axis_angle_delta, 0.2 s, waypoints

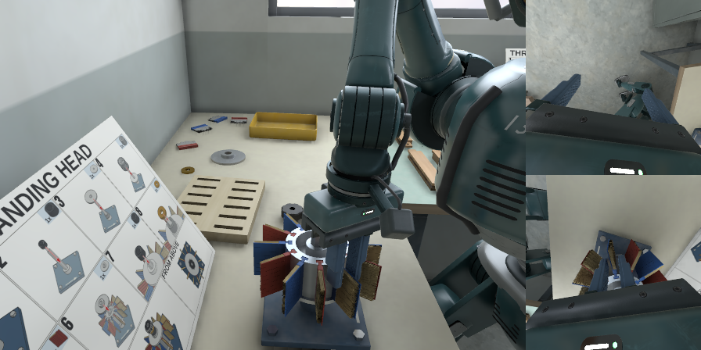R 322 72 119, 0 -1 -100, 94 34 0, 19. L -3 561 175, -1 0 -100, 84 -54 -1, 110. Base. Camera 472 428 449, -11 -88 -45, -99 12 0

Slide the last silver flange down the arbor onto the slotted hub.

right position: 0.0 0.0 1.9; rotation: 0.40 -0.90 0.17 0.2
left position: 0.0 0.0 0.0
base: 0.0 0.0 0.0
